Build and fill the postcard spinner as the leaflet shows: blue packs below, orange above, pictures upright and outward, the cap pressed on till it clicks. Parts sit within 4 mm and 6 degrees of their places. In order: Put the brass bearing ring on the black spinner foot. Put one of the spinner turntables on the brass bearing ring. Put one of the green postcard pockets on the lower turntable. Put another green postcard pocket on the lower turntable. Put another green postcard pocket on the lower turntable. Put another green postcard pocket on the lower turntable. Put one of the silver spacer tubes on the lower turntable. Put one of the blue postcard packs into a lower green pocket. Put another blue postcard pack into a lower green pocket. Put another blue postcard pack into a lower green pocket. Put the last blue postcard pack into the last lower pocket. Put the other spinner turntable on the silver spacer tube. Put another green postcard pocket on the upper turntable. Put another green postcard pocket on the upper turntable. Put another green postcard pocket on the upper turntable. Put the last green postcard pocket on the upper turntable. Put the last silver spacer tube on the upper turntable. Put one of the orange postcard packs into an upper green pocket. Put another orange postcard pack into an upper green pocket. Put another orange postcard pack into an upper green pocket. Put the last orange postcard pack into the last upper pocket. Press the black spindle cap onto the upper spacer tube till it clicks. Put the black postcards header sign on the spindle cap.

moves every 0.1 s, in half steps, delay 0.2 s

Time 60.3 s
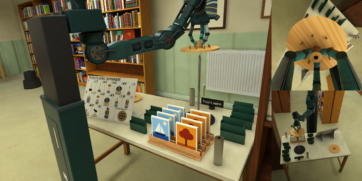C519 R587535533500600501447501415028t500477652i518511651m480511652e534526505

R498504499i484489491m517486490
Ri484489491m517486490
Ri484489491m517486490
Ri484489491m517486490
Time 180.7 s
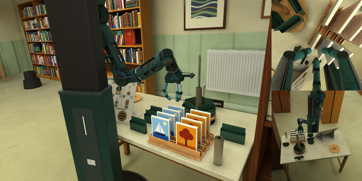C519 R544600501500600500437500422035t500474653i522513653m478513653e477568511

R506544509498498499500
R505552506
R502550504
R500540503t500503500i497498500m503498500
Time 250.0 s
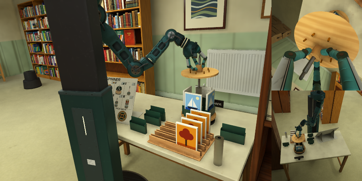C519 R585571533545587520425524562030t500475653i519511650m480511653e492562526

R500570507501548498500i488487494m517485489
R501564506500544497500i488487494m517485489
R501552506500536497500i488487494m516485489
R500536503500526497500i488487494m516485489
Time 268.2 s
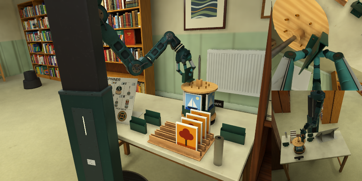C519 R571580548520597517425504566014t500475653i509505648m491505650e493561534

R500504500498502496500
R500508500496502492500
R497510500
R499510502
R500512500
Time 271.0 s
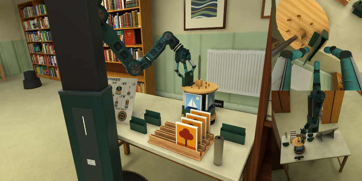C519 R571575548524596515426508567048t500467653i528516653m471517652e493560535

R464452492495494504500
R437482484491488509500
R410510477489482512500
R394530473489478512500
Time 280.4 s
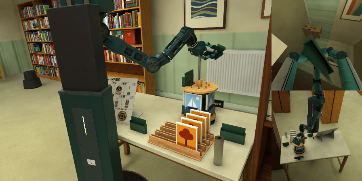C519 R621554557593535514538415464016t500487650i521512653m489506650e521554534

R531506436540550524500
R518514437540548526500
R507520439539548531500
R495526445537546534500
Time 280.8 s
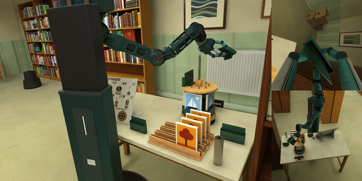C519 R629555543586550492530437429016t500487650i521512653m489506650e527545529

R485532450536544536500
R471536455535542540500
R459538461533540543500
R446540466532538548500
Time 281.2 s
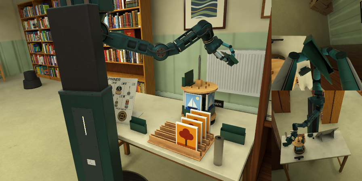C519 R625563531563576483513469406016t500487650i521512653m489506649e530538523

R435540471530534551500
R428538477527530551500
R427536482523528551500
R435538488520522544500
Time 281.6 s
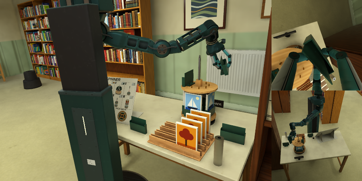C519 R614571525532594489497490401016t500487650i521512653m489506649e531534517

R447538491514516535500
R465534497509508521500
R484526498503504510500
R496516499
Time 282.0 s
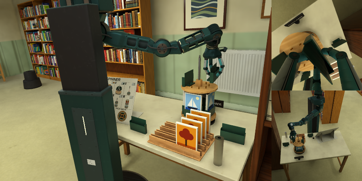C519 R600580523502600500483500401016t500488650i521512653m489506649e531534513

hold
hold
hold
R499500502498500499500
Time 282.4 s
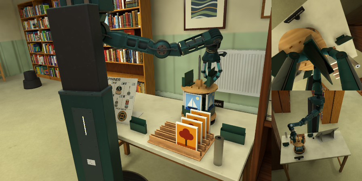C519 R599582523501600500483500402016t500488650i521512653m489506649e531535513

R498502503494502498500
R497504505488506496500
R498508506485506494500
R498510506487506493500
R498510503492502497500
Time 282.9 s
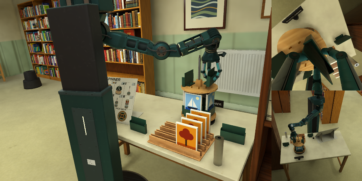C519 R599583523503600494480495402016t500488650i521512653m489506649e529540516

R498510499
R498512499
R499512502
R499512502
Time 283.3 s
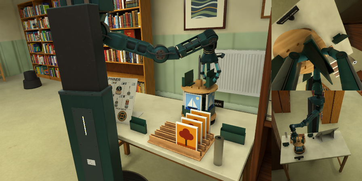C519 R599585524504599489479490403016t500488650i521512653m489506649e528542517

R499512502
R500512500
R500510500
hold
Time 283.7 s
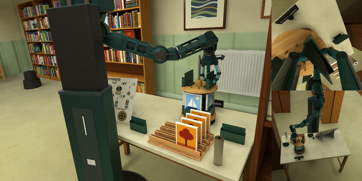C519 R599588524504599489479490403016t500488650i521512653m489506649e528543517

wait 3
Rt500503498i483490491m506496496
Rt500491501i496498497m494504501
Rt500482503i505503499m484509503
Rt500481502i507504499m482510503
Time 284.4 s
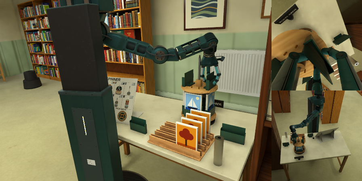C519 R599589524504599489479490403016t500487650i521512653m489506649e528543517

Rt500485502i508505500m484509503
Rt500494500i505503500m493504501
Rt500499500i502501500m498501500
R498498499
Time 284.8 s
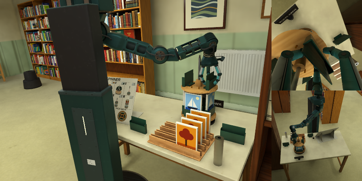C519 R599589524504599489479490403050t500466652i528516652m471517653e528543517

R498488499t500501500e497494500
R499474502e497478500
R499458502e499464502
R499456502e499462502
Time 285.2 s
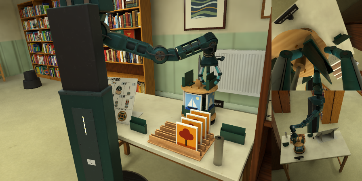C519 R599587524504599489479490403049t500467652i529516652m472516652e528541517

R498462499e497464500
R498478499e497476500
hold
hold
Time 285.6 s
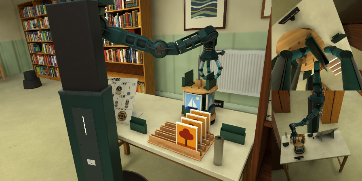C519 R599578524504599489479490403049t500467652i529516652m472516652e528533517

hold
hold
R500496500
R499482502
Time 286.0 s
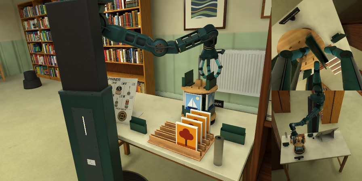C519 R599579524504599489479490403049t500467652i529516652m472516652e528533517

R500464500
R500446497498502499500
R499438492496502499500
R494448474487506498500
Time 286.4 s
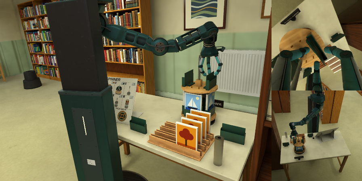C519 R599570523505599488478490403049t500467652i529516652m472516652e529531517

R490466449475508494500
R486488421461506486500
R486502403451500482500
R489508406446486479500
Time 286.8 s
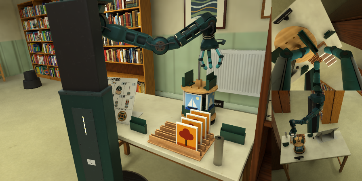C519 R597564513509596472473475407049t500467652i529516652m472516652e528533517

R493508417445470480500
R498508434448458483500
R500506448453452486500
R501504461457448491500
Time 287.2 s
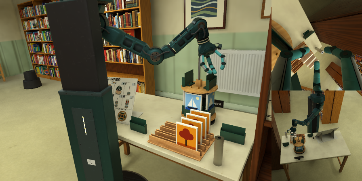C519 R596565493534574442487442419049t500468652i529516652m472516652e520547517

R499504470457448494500
R497504480458448497500
R494506488458448500500
R487508493460446504500
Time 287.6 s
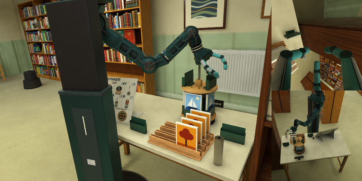C519 R597566488557556440509423437049t500468652i529516652m472516652e511557516

R484510496461446506500
R478512499460448508500
R475516504461448509500
R470522508462448512500
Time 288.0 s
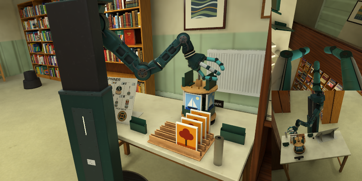C519 R593568487578542454533409474049t500468652i529516652m472516652e502565516

R464526509462450515500
R456530510463450518500
R449532513463450518500
R443536514463450520500
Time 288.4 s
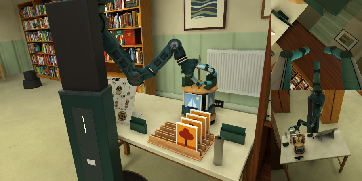C519 R586572489587541472545411508049t500468652i529516652m472516652e492572515

R439540513465450524500
R431544514466450527500
R423548514467450528500
R416550511469450529500
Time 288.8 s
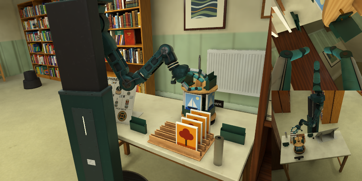C519 R571582493585553495548429551049t500468652i529516652m472516652e480578516

R409552511469452532500
R401552510470452535500
R396552514473450537500
R393550515475450539500
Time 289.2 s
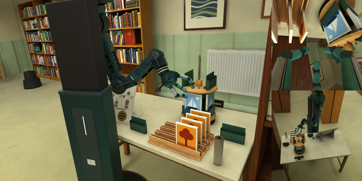C519 R551593496569572509538454580049t500468652i529516652m472516652e467582518

R391548515478450538500
R390546517481450540500
R390542519484452543500
R392540523487450542500
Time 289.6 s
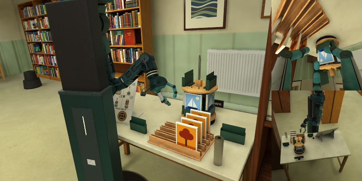C519 R527604499541590517516475596049t500468652i529516652m472516652e454583521

R393538526490448545500
R394534527493448544500
R401532528497450542500
R415534523499456536500
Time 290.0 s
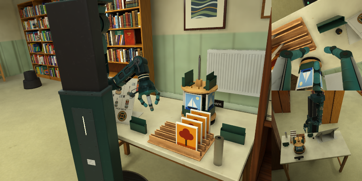C519 R506611504509598519489482598049t500468652i529516652m472516652e443583524

R433536518499464532500
R457534511500476520500
R478528506500488510500
R493516503499496504500
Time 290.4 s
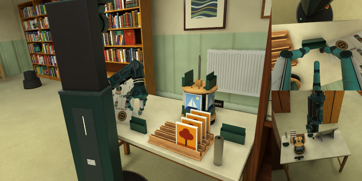C519 R490619508481597517468478592049t500468652i529516652m472516652e435582524

R497506500
hold
R500500500
R503502500
R506512499501498498500
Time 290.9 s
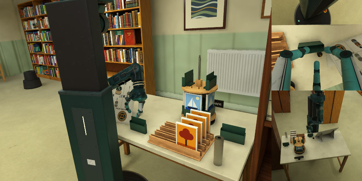C519 R490620509480597516467478592049t500468652i529516652m472516652e434582524

R507526500
R504546501
R503560500
R500562500
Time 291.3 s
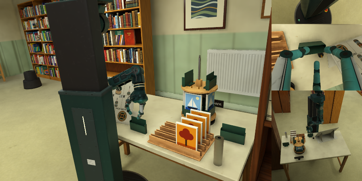C519 R491626508480597517466477591049t500468652i529516652m472516652e433582525

R500556500t500502500i498499500m502499500
R500544500
R500534500t500506498i491495497m509495497
R500522500t500499500i499500500m501500500
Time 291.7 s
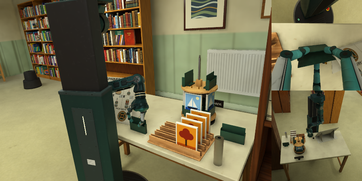C519 R491638508480596517466477591046t500469652i527516652m473516652e432582525

R500514500t500505499i494496498m506496498
R500506500t500499502i502501502m498501502
Rt500502500i497498500m503498500
Rt500498501i503501502m497502502
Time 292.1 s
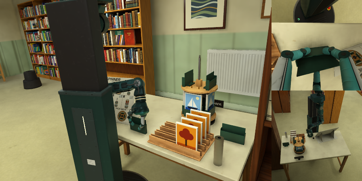C519 R491641508480597517466477591036t500472652i523513651m478513651e431582525

Rt500499500
R500500500t500502501i499499501m501499501
Rt500505500i496497500m505497500
R500502500
Rt500506500i495497500m505497500
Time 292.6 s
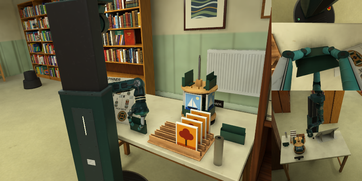C519 R491641508480597517466477591036t500473653i523513653m477513653e431581525

Rt500505500i495497500m505497500
Rt500505500i495497500m505497500
Rt500506499i500500499m501500499
Rt500506499
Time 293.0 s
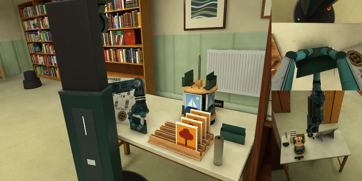C519 R491641508480597517466477591026t500479653i519511654m481511654e431581525

Rt500504500
Rt500505498i490495497m512493496
Rt500509495i483490493m519489491
Rt500514492i479488489m525486487
